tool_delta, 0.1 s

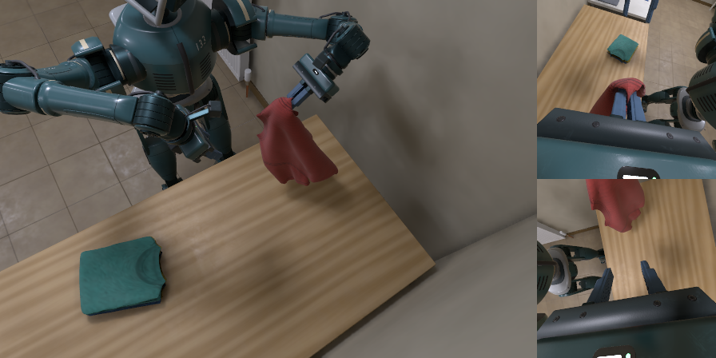R -74 726 431, 39 88 25, 54 0 -84, 49. L 106 726 552, -65 63 -42, -55 -1 84, 5. Base. Camera 2010, 7 90 43, 100 -8 0

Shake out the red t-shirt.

R485500495500504500501 L513499495500496500501 B500500500
